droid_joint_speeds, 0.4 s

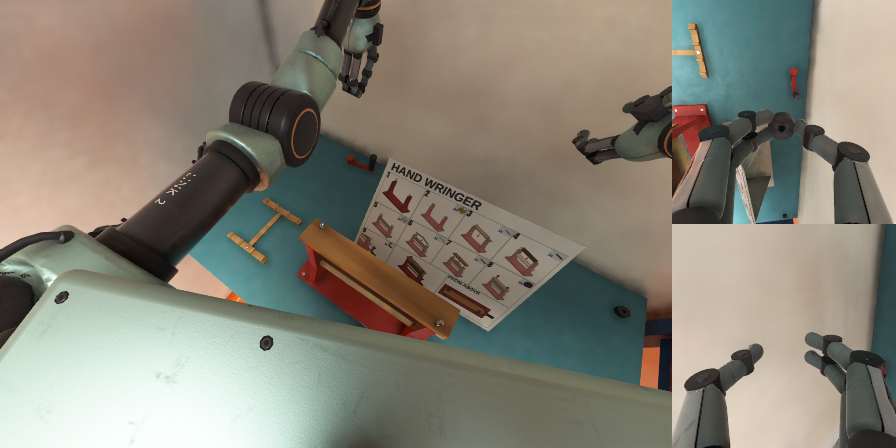R joints 21 60 133 37 -86 -112, 553 -385 412, 83 -16 -53, -40 50 -77, 46, tips 0 -32 146, 12 31 146, -12 31 147. L joints 78 -17 39 -4 -112 167, 687 64 350, 10 -2 -100, 88 -46 10, 20, tips 0 18 145, 12 -19 146, -12 -18 146. Torso joints 749. Base. Camera 119 11 692, 48 9 -87, 19 -98 0

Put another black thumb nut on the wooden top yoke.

[-0.07, 0.23, -0.57, 0.60, -0.41, -0.01, 0.64, 0.000, 0.000, 0.000, 0.000, 0.000, 0.000, 0.000, 0.000, 0.000, 0.00, 0.00, 0.00, 0.00, 0.00, 0.00, 0.96, 0.000, 0.000, 0.000, 0.000, 0.000, 0.000, 0.000, 0.000, 0.000, 0.000, 0.000, 0.000, 0.000]
